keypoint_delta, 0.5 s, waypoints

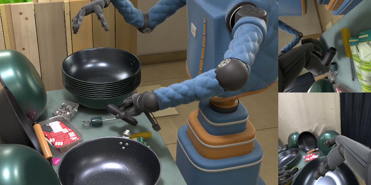R -177 700 1684, 15 64 -75, -94 -15 -30, 96, tips 17 -13 122, 29 106 124, 6 107 125, -18 107 121. L -51 920 1400, -79 58 21, -35 -13 -93, 21, tips 15 -29 123, 25 -66 124, 6 -67 124, -14 -43 56. Camera 1008, 1 51 86, 100 -1 0

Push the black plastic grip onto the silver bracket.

R500500500500500500500500500 L529510447489425582489438542t503473490i499514496m500515494r500501500
